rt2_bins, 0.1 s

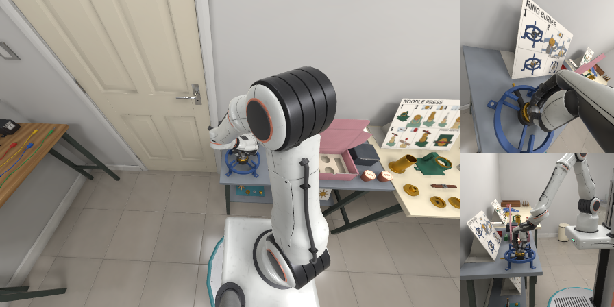R 540 115 98, 4 -4 -100, 62 -78 5, 16, tips 21 44 177, 34 79 178, 9 84 179, -14 57 86, -30 57 77. Base. Camera 14 161 829, 58 3 -81, 5 -100 0

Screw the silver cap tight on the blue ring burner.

0 127 129 127 128 127 89 253 128 128 128 128 128 128 128 128 128 128 128 128 128 128 128 128 128 128
